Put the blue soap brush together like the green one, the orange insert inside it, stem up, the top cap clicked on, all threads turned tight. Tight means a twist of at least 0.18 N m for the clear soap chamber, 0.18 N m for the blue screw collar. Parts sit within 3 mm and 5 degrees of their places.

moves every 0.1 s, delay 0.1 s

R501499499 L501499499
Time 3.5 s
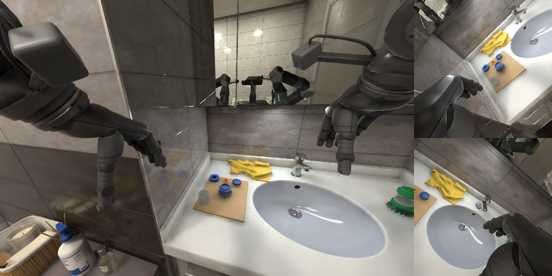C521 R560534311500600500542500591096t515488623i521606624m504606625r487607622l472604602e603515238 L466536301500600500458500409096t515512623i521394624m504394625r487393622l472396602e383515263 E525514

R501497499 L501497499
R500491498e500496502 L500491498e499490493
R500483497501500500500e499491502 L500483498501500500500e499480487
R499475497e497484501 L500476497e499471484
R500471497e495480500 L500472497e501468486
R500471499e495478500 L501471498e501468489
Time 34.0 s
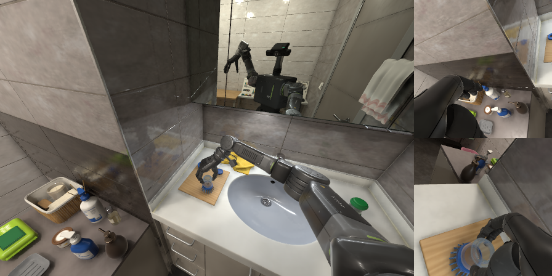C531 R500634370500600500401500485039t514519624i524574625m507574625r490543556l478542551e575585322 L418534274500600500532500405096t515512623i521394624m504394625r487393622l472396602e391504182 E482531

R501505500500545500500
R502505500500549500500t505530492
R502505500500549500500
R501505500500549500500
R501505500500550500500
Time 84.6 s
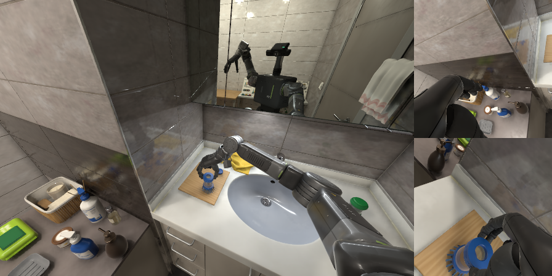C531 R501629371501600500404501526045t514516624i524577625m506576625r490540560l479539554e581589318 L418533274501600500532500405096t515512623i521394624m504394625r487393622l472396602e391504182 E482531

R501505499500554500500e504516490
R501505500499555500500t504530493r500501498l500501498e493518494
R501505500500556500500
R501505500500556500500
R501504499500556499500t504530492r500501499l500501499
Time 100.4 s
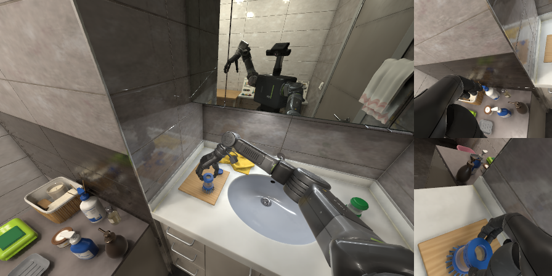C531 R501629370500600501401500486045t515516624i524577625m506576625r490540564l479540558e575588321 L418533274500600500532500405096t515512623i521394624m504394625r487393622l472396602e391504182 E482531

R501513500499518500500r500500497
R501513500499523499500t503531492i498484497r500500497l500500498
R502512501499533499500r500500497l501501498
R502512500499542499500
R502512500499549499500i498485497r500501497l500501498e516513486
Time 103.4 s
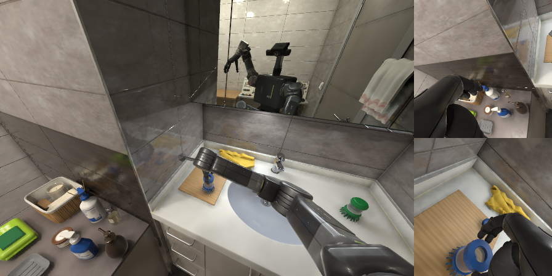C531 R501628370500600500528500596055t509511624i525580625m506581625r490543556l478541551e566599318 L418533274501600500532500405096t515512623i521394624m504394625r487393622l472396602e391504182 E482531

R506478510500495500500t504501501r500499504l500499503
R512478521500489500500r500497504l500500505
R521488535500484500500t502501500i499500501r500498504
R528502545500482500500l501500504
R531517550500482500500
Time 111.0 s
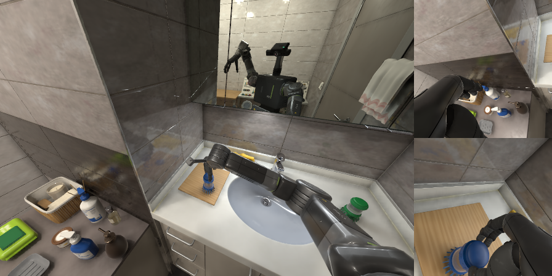C531 R502625370500600500483500599040t516517625i524573626m506572626r490542556l478542551e577596316 L418533274500600500532500405096t515512623i521394624m504394625r487393622l472396602e391504182 E482531

R500492500500503500500t500498500i500503500m500503500
R500488497t500497500i500505500m500506500r500500503l501498502
R502488492t499498500i500504500m500504500r500499504l501498503
R503491484t499500500r500498508l501498506e507496499
R503496479i499500500l500499505e509498497
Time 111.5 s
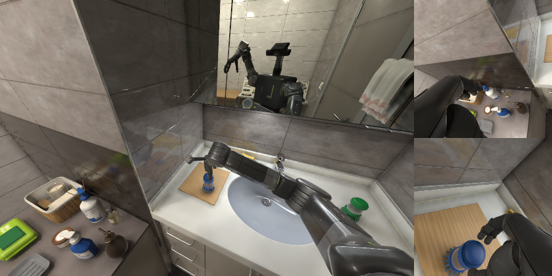C531 R502622368500600500486500599049t515514625i524578626m507578626r490541559l479540553e577595317 L418533274501600500532500405096t515512623i521394624m504394625r487393622l472396602e391504182 E482531

R503500481t500501500l500499503
R502503488t500501500r500500502l500500502
R501505495r500500502l500500502
R500506498
R500506500
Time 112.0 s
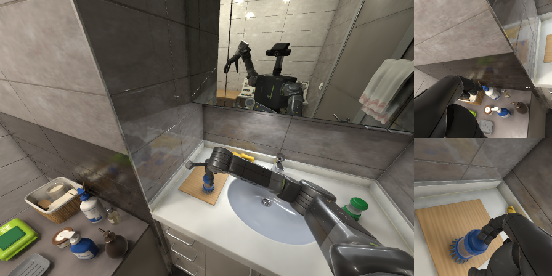C531 R503623362500600500486500599047t515516625i523578626m506578626r490540566l478539559e579596316 L418534274500600500532500405096t515512623i521394624m504394625r487393622l472396602e391504182 E482531

R500508500
R501511500
R501513500i501500500m500501500
R501513500
Ri501501500
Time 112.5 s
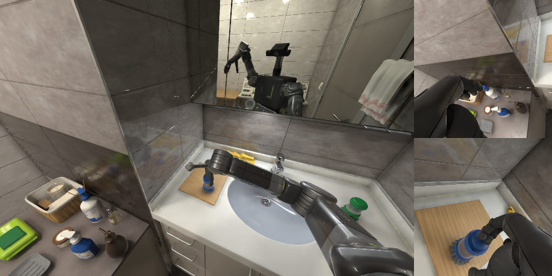C531 R503623363499600503486497599046t515516625i523577625m506577625r490540566l478539559e580596315 L418534274500600500532500405096t515512623i521394624m504394625r487393622l472396602e391504183 E482531

hold
hold
R501503499t500495500i501508500m500508501
R501494499t500489500i501515500m499516501
R500488500t500487500i501519500m499521501
R500483500i500512500m499519500
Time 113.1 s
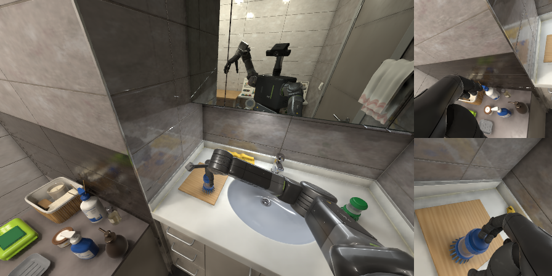C531 R503623362500600501486499599057t515511625i524584625m506582625r490540566l478539559e580596315 L418534274501600500532500405096t515512623i521394624m504394625r487393622l472396602e391504183 E482531

R504480491i499502500m500504499
R508476481i499497501m501495500
R514474470i500497500
R516473464i500498500
R516476464e514490499
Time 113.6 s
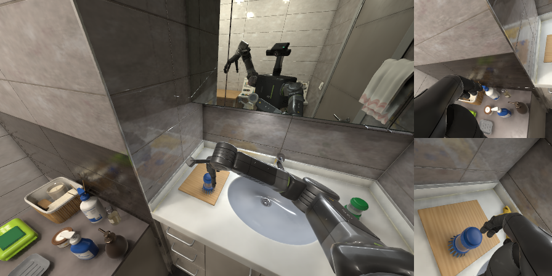C531 R505613355500600500486500599076t515502625i524593626m506593625r490540566l478539559e581593316 L418534274500600500532500405096t515512623i521394624m504394625r487393622l472396602e391504182 E482531

R514480468m500499500e514487500
R511485476e512484502
R507490483e509485502
R503495491
hold
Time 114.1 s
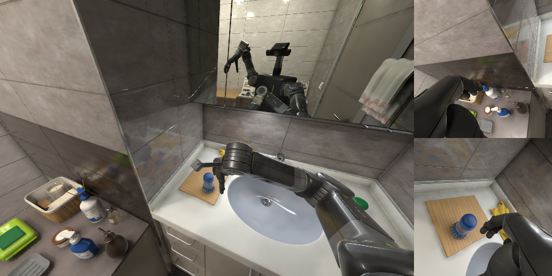C531 R511604342500600501486499599075t515502625i524592625m507592625r490540566l478539559e587587316 L418533274500600500532500405096t515512623i521394624m504394625r487393622l472396602e391504182 E482531

hold
R500499501
hold
hold
hold
hold
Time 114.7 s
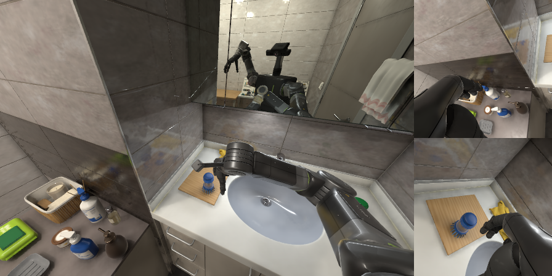C531 R511604341500600500486500599075t515502625i524592625m507592625r490540566l478539559e588586316 L418533274500600500532500405096t515512623i521394624m504394625r487393622l472396602e391504182 E482531

R500499501
hold
hold
hold
hold
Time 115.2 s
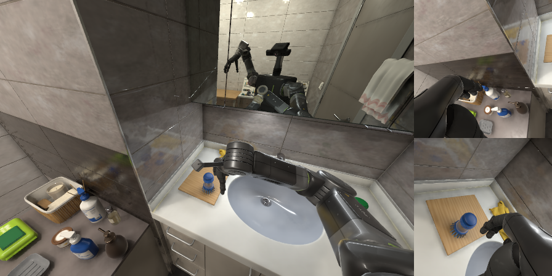C531 R511604341500600500486500599075t515502625i524592625m507592625r490540566l478539559e588586316 L418533274500600500532500405096t515512623i521394624m504394625r487393622l472396602e391504182 E482531

done
